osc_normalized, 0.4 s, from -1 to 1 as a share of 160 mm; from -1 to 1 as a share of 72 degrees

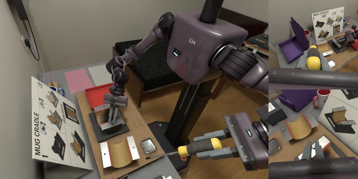R 522 58 129, 42 57 -70, 81 -59 0, 10. L 414 405 389, 67 -42 -62, -53 -85 0, 29. Base. Camera 666 485 735, -37 -64 -67, -90 44 8

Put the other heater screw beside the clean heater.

[0.160, 0.240, 0.169, 0.001, -0.007, -0.036, 1.00, 0.000, 0.000, 0.000, 0.000, 0.000, 0.000, 1.00, 0.000, 0.000, 0.000]
